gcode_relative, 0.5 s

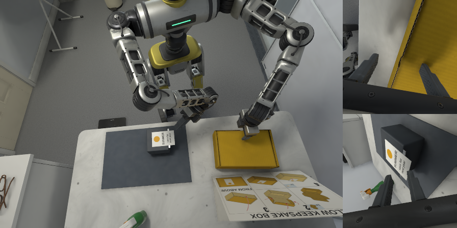R 390 -118 135, 24 -78 -58, -17 55 -82, 28. L 492 175 94, 1 0 -100, 97 -23 1, 80. Base. Camera 656 -168 910, -40 4 -91, 29 95 -8

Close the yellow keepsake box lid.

T2 G91 G1 X2.4 Y0.1 Z33.0 A0.0 B0.0 C0.0 S39.9
